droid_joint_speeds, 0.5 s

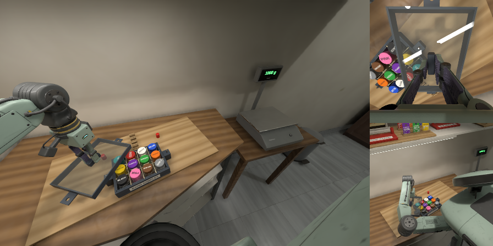R joints -81 108 74 112 -113 -97 4, 622 148 961, 0 0 -100, 63 77 0, 16. Torso joints 610. Base. Camera 233 -38 1349, 69 -34 -64, -44 -90 0

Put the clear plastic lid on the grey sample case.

[0.16, -0.04, -0.10, 0.19, -0.04, -0.03, 0.31, 1.00, 0.000, 0.000, 0.000, 0.000]
